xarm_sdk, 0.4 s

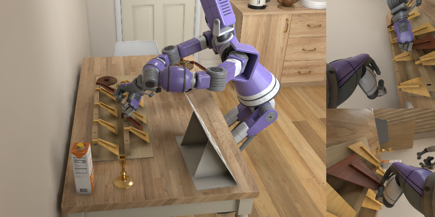R 667 233 117, 72 6 -69, -2 100 7, 2, tips 18 34 106, 18 57 108, 6 45 63, -10 43 55. L 681 394 270, 54 20 -82, -45 89 -7, 8, tips 17 -30 106, 18 -63 107, 6 -43 74, -10 -40 66. Base. Camera 663 1945 1147, -10 -86 -50, -99 12 1
right.set_servo_cartesian([666.7, 232.6, 117.2, 174.0, 46.2, 176.8])
right.set_gripper_position(14)
right.move_thumb(17.8, 34.4, 106.3)
right.move_index(18.4, 56.9, 108.2)
right.move_middle(6.3, 44.9, 62.8)
right.move_ring(-10.4, 43.4, 55.3)
left.set_servo_cartesian([680.8, 394.3, 269.7, -175.2, 34.6, -150.7])
left.set_gripper_position(73)
left.move_thumb(17.5, -30.1, 106.4)
left.move_index(18.0, -63.3, 107.5)
left.move_middle(6.2, -43.4, 73.9)
left.move_ring(-10.0, -40.0, 65.8)
base.move(0.0, 0.0, 0.0)

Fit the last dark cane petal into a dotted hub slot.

right.set_servo_cartesian([672.6, 228.0, 170.1, 173.9, 41.7, 179.1])
right.set_gripper_position(0)
right.move_thumb(19.7, 52.1, 95.7)
right.move_index(22.5, 40.0, 96.6)
right.move_middle(6.3, 44.9, 62.7)
right.move_ring(-10.4, 43.4, 55.2)
left.set_servo_cartesian([711.5, 424.8, 256.3, -173.9, 38.4, -142.1])
left.set_gripper_position(76)
left.move_thumb(17.5, -29.8, 106.4)
left.move_middle(6.3, -43.5, 73.9)
left.move_ring(-10.0, -40.0, 65.9)
base.move(0.0, -0.2, 0.0)
